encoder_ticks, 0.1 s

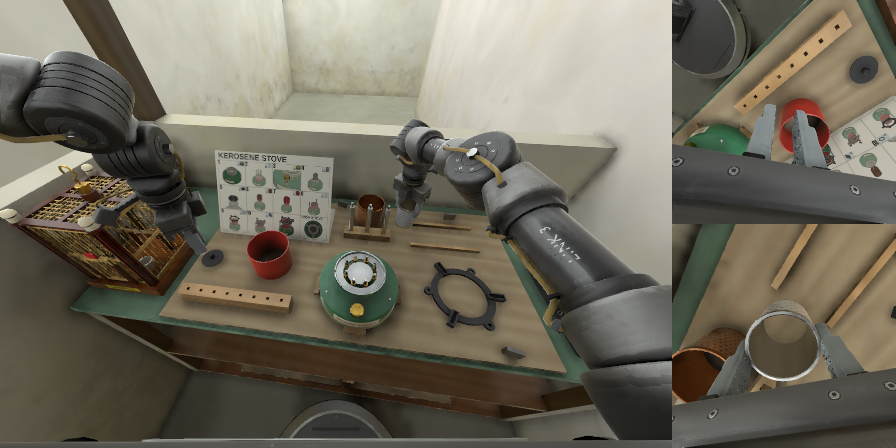R joints 95 1 -137 31 -65 34 -2, 723 -251 134, 9 -10 -99, -77 -63 -1, 66. L joints 130 41 -121 124 -71 23 108, 439 291 284, -1 0 -100, 87 49 -1, 20. Torso joints 753. Base. Head 0 45. Camera 132 0 651, 70 0 -71, 0 -100 0
3128,2064,492,2404,1307,2430,2029,66,3529,2518,673,3463,1238,2309,3275,20,753,0,0,2048,2047,2562

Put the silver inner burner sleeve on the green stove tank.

3228,2104,577,2531,1220,2379,2040,58,3529,2519,673,3464,1238,2309,3275,20,753,0,0,2048,2047,2562
